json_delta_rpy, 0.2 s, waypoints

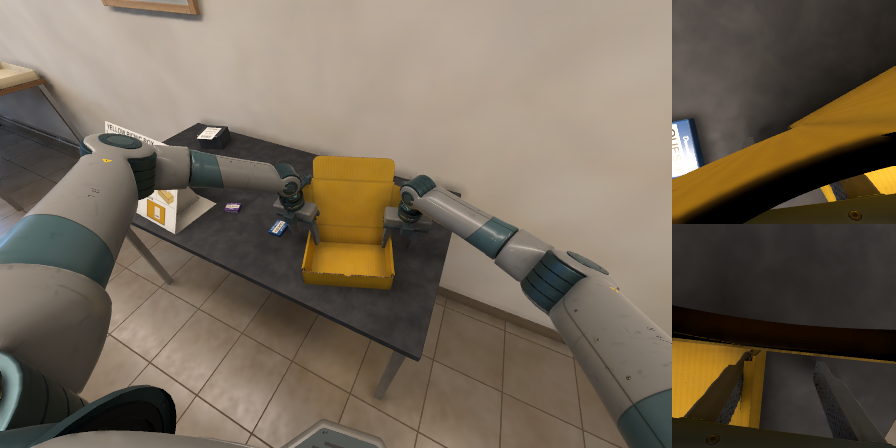R 720 -28 31, 13 6 -99, 14 -99 -4, 71. L 674 270 32, 12 -11 -99, -18 -98 9, 67. Base. Head 15 46. Camera 132 22 710, 67 18 -72, 26 -97 0

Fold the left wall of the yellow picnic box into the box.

{"right": {"position": {"x": 1.3, "y": -7.1, "z": -5.3}, "rotation": {"roll": -0.9, "pitch": -4.3, "yaw": -0.5}, "grip": 0.53}, "left": {"position": {"x": -3.0, "y": 7.7, "z": -6.4}, "rotation": {"roll": 1.7, "pitch": -4.7, "yaw": 1.4}, "grip": 0.51}, "head": {"pan": -0.1, "tilt": 0.0}}
